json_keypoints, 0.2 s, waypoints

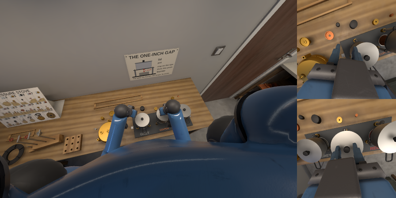R 331 -184 181, 24 -1 -97, -1 -100 1, 40. L 389 41 163, 30 -17 -94, -50 -87 0, 40. Base. Camera 95 -14 859, 48 -11 -87, -22 -98 0
{"right": {"points": [302.8, -182.3, 297.9, 331.7, -154.0, 181.1, 330.9, -213.8, 181.7]}, "left": {"points": [352.7, 61.5, 276.0, 373.6, 15.0, 163.4, 403.5, 66.8, 163.4]}, "base": [0.0, 0.0, 0.000]}

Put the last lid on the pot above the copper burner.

{"right": {"points": [302.3, -184.4, 315.6, 331.9, -155.1, 199.2, 330.9, -214.9, 199.2]}, "left": {"points": [352.4, 61.7, 275.9, 372.7, 14.8, 163.2, 403.4, 66.2, 163.3]}, "base": [-0.2, 0.6, 0.000]}
